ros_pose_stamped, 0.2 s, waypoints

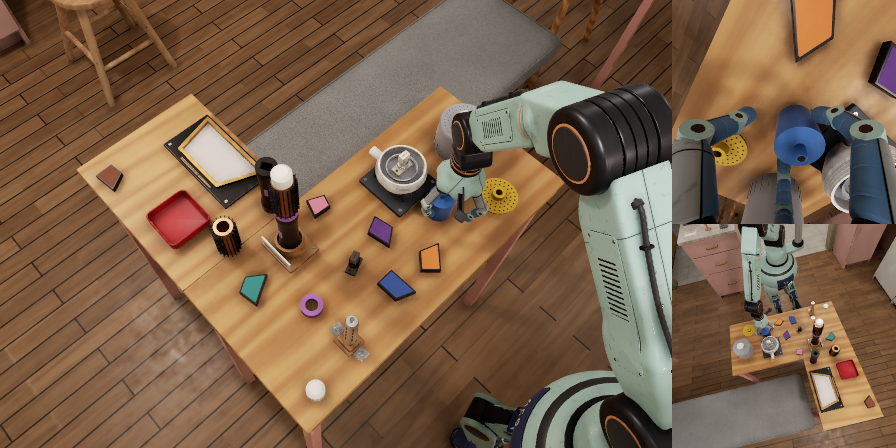R 366 -330 49, 0 0 -100, 99 -13 0, 72, tips 0 -44 146, 38 22 146, -38 22 147. Base. Camera 299 296 1084, 21 -40 -89, -87 -50 2
pose: {position: {x: 0.3662, y: -0.3299, z: 0.0490}, orientation: {x: -0.753, y: -0.658, z: 0.000, w: 0.001}}
gripper: {position: 0.0716}
thumb: {thumb_x: 0.0000, thumb_y: -0.0437, thumb_z: 0.1464}
index: {index_x: 0.0376, index_y: 0.0219, index_z: 0.1465}
middle: {middle_x: -0.0383, middle_y: 0.0220, middle_z: 0.1466}
base: {forward: 0.0000, left: 0.0000, turn_left: 0.000}

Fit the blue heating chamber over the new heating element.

pose: {position: {x: 0.3685, y: -0.3298, z: 0.0490}, orientation: {x: -0.753, y: -0.658, z: 0.000, w: 0.001}}
gripper: {position: 0.0744}
thumb: {thumb_x: 0.0000, thumb_y: -0.0457, thumb_z: 0.1464}
index: {index_x: 0.0396, index_y: 0.0229, index_z: 0.1465}
middle: {middle_x: -0.0403, middle_y: 0.0230, middle_z: 0.1466}
base: {forward: 0.0000, left: 0.0002, turn_left: 0.000}
